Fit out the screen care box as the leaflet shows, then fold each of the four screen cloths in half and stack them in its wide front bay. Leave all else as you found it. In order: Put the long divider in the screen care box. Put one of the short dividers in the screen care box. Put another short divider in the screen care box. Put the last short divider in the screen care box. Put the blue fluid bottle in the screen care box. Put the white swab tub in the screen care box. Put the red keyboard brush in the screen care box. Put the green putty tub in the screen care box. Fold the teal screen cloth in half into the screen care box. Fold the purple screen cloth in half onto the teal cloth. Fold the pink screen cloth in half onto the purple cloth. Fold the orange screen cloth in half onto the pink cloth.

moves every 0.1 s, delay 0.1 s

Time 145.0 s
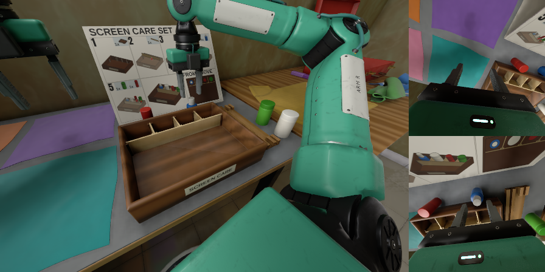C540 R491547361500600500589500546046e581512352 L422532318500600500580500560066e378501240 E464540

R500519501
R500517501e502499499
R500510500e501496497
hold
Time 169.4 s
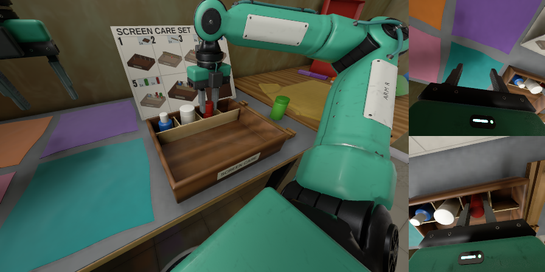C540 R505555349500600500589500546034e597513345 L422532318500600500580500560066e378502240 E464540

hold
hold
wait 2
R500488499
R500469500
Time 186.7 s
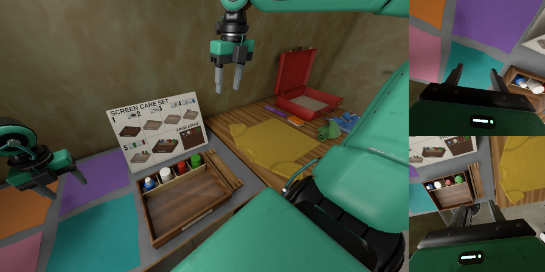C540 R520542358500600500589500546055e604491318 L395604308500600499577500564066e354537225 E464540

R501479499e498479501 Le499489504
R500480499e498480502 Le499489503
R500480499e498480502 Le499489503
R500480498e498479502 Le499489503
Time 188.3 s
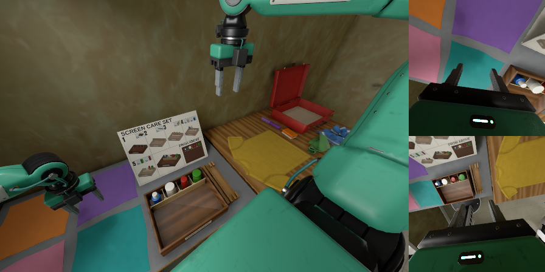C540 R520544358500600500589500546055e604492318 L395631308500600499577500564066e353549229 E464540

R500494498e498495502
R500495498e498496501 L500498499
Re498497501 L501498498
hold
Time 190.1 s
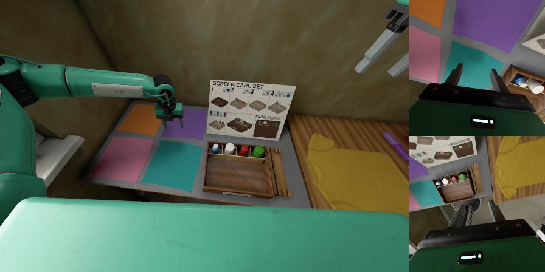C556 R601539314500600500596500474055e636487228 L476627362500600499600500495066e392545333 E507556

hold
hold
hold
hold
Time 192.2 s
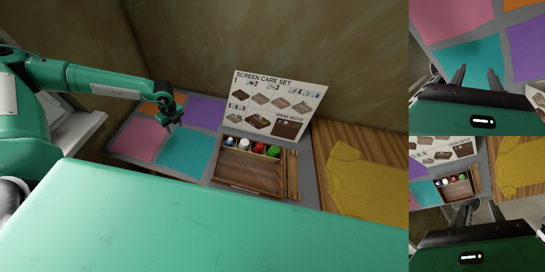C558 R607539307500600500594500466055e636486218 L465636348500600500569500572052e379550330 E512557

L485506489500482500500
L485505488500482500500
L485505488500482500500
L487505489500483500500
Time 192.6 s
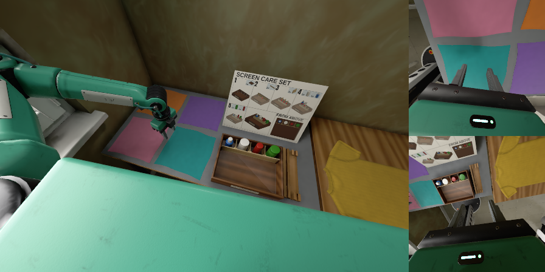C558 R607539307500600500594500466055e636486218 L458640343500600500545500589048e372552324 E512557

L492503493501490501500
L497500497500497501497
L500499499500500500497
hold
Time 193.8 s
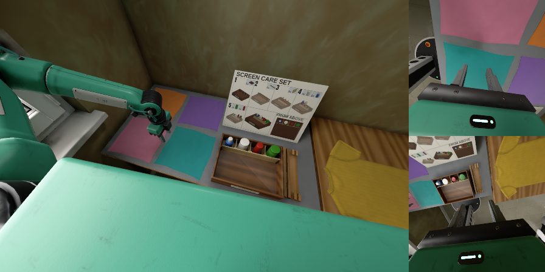C558 R607538307500600500594500466055e635486218 L455640341500600500533500594045e375540326 E512557

Le518471508
Le521470508
Le516478506
L499499499
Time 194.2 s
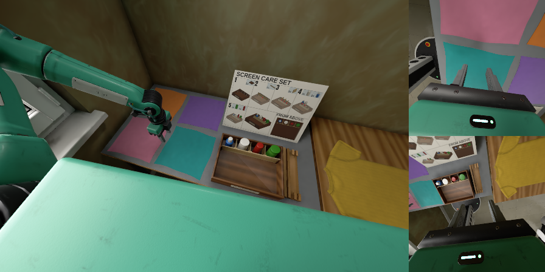C558 R607538307500600500594500466055e635486218 L455640341500600501534499594045e383528328 E512557

hold
L499500499
hold
hold
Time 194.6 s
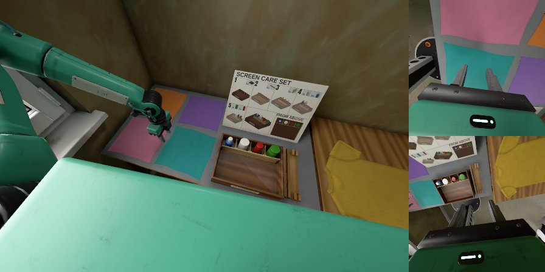C558 R607538307500600500594500466055e635486218 L455640341500600500534500594045e383528328 E512557

R501499498
R504500497
R508502495501501501500
R514505493501502501500e507509491
R520508490501503502500e508512487
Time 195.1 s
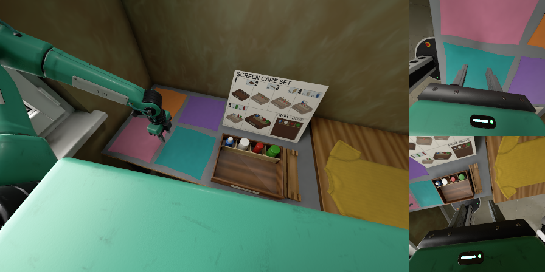C558 R610539306499600501594501466055e638489215 L455640341500600500534500594045e383528328 E512557

R524511488502503502500e511516484
R526515486502502502500e514521482
R527519485502502503500e516525482
R528524485502502504500e517531482
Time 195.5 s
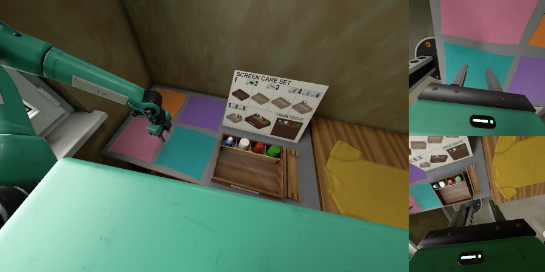C558 R620545301496600503592505462055e643498207 L455640341500600500534500594045e383528328 E512557

R526530485501501505500e518536483
R522536486501500505500e519541485
R517540488501498506500
R510545491501496506500e518548493
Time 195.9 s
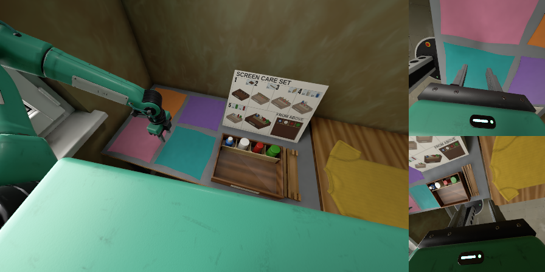C558 R631559295487599506591514462055e652517200 L455640341500600500534500594045e383528329 E512557

R503549496501494506500e517550500
R494550501501492506500e516552507
R485551506501489506500e516557514
R476550510501487505500e514556524
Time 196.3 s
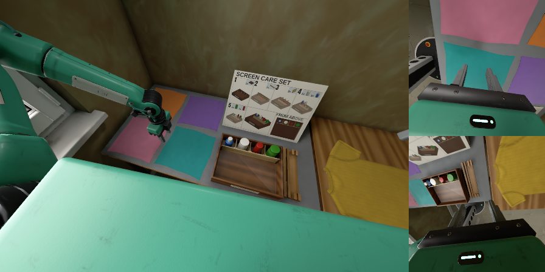C558 R632578295478597506593523470055e657533200 L455640341500600500534500594045e383528329 E512557

R468547515501484504500e512555531
R461542518502482503500e509552538
R456538519502481502500e505547544
R452532520503479500500e502537548
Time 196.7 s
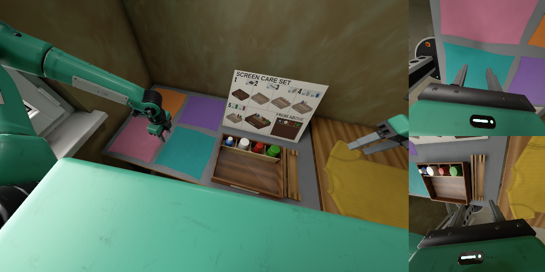C558 R617602302470595501595530496055e662561216 L455641341500600500534500594045e383528329 E512557

R450526519504478499500e498530552
R449521517504477497500e496523553
R451518515504478496500e493514554
R453514513504478495500e491508554
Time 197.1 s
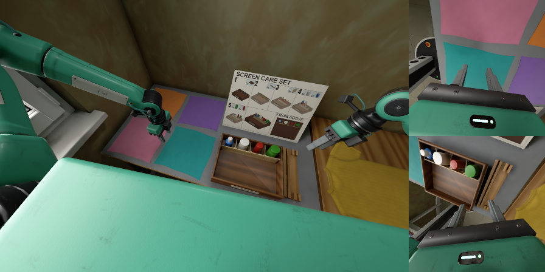C558 R599612310473596496593527525055e662569233 L455640341500600500534500594045e383528328 E512557

R457511510505478494500e489503551
R462509508505480494500e488499546
R467507506504481494500e486496544
R472505504504483493500e487492539
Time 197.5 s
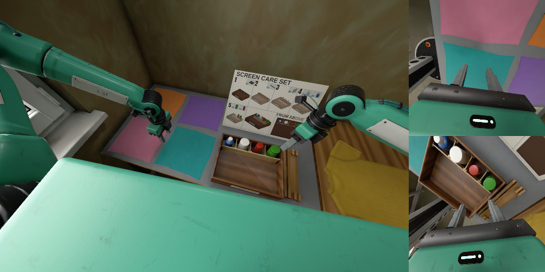C558 R580618315483598495582517555055e657571254 L455640341500600500534500594045e383528328 E512557

R476504503504484493500e487490535
R481503502504486494500e488489529
R486502501503489495500e491490522
R490501500502492496500e491492518
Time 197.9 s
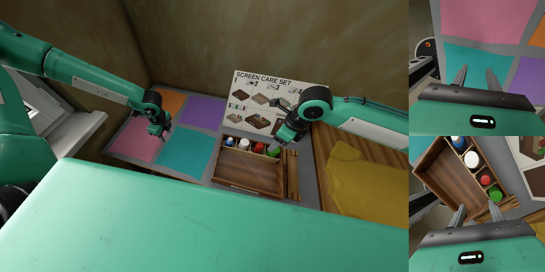C558 R569620317495600498566505575055e651566272 L455640341500600500534500594045e383528328 E512557

R492500500502494496500e494493514
R495500500501496498500e495497509
R498500499501498499500e499499503
hold
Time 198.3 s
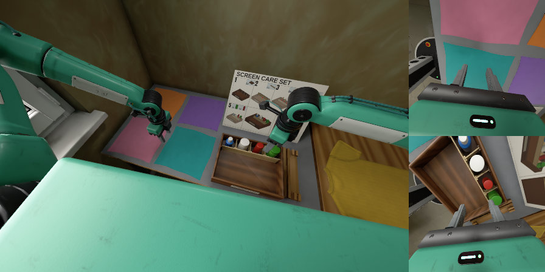C558 R566621317500600500559500580055e649564276 L455640341500600500534500594045e383528328 E512557

R500499499
hold
hold
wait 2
R501500498
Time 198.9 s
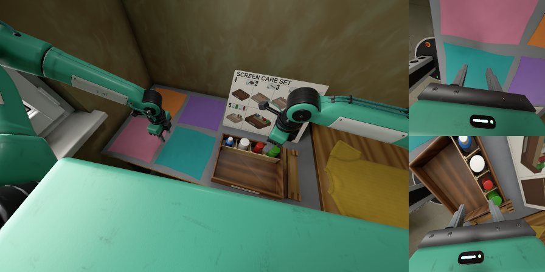C558 R566620317500600500559500581055e649564276 L455640341500600500534500594045e383528328 E512557

hold
hold
R496500499500500500497
R478504502500497500500
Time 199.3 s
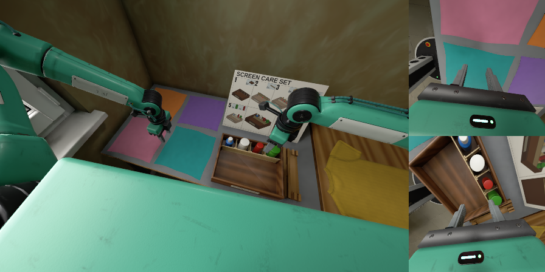C558 R566621317500600500559500581052e649564276 L455640341500600500534500594045e383528328 E512557

R457508504500494500500
R446510506500492500500
R446511506500492500497
R446511504500492500500e457509542
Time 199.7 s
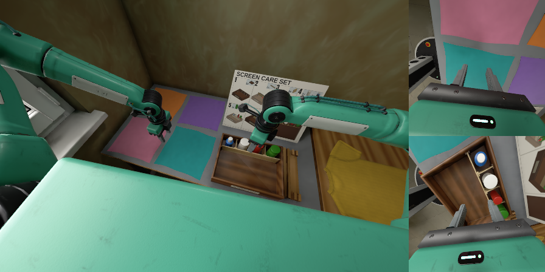C558 R546625320501600500550500586049e634569294 L455640341500600500534500594045e383528328 E512557

R447511504500492501500e455507538
R447510505501492501500e455510533
R447510505501492501497e451512530
R447510505500492500500e450511527
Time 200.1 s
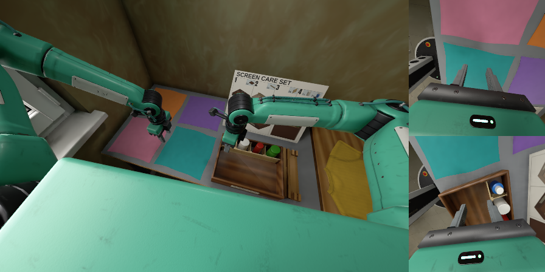C558 R522630323500600500540500592046e614573310 L455640341500600500534500594045e383528328 E512557

R450511504500493500500e452511522
R461513503501496501500e463510514
R474515502
R480516502
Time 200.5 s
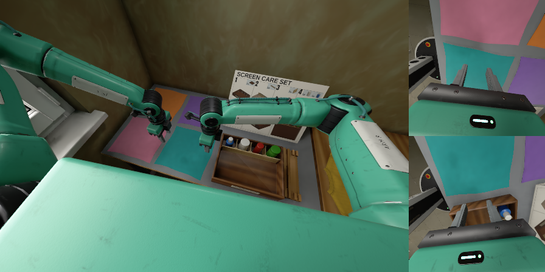C558 R505636325500600500533500594046e597577317 L455640341500600500534500594045e384528328 E512557

R482515502
R489509501
hold
R501499499
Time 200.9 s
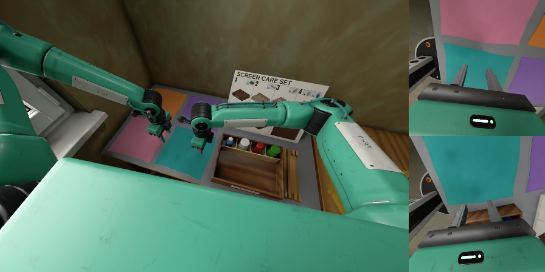C558 R500641325500600500533500594046e592580318 L455640341500600500534500594045e384528328 E512557

hold
hold
hold
R503519500 L503519501e499524507
R505540501500501500500 L505539503500501500500e500550512
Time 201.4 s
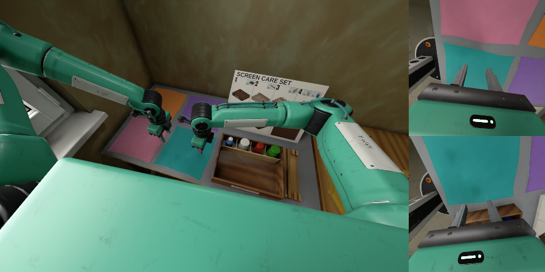C558 R499641326500600500533500594046e592581317 L455641341500600501534499594045e383532329 E512557

R506549502 L506549503e499558511
R505543501500501500500 L506544503500501500500e498554506
R504528499e500511496 L504529501e498539501
R502512499e500506498 L502513499e497521499
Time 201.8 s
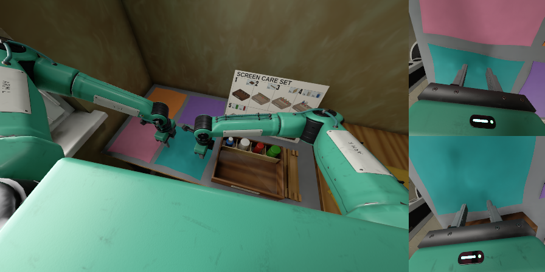C558 R501660326500600500535500594046e592589314 L457659343500600500535501594045e383550332 E512557

R501505499 L501506499e497512498
R501504499 L501505499e498512498
R500504499 L501505499e498512498
R500504499 L500505499e497509498
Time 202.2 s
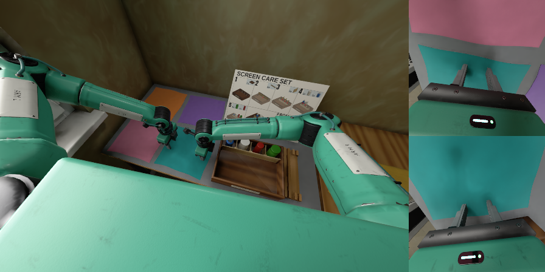C558 R502664327500600500535500594046e592591314 L458663343500600500535500594045e381557331 E512557

hold
hold
hold
L500503498e499506499
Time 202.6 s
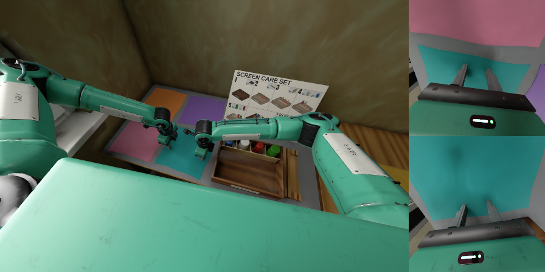C558 R502664327500600500535500594046e592591315 L457663344500600501535499594045e380559331 E512557

R501502499500500500493 L500502499499500500495e499509498
hold
L500502498
hold
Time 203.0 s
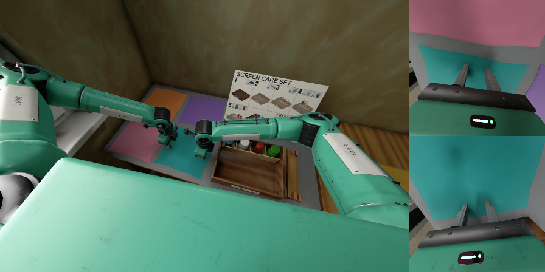C558 R502664327500600500535500594040e592591314 L458663344500600501535499594040e379560330 E512557

hold
R501502499500500501494 L500502498500500500494
hold
hold
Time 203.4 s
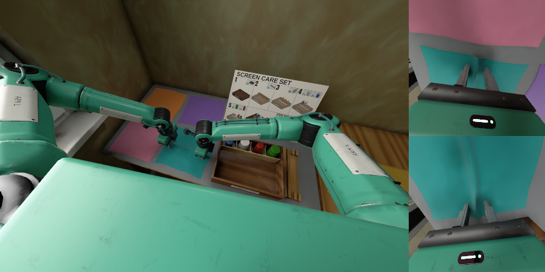C558 R502664327500600500535500594034e592591314 L458663344501600501535499594034e379560330 E512557

R501502499500500500494 L500502498499500501494
hold
hold
R500502499499501500494 L500502498500500500494
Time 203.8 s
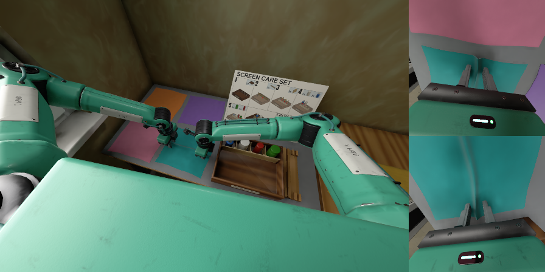C558 R502664327500600500535500594028e592591314 L457663343500600501535499594028e379560330 E512557

hold
R501502499500500500500
R501502499500500500494 L500502498499500500493
R501502499500500500500
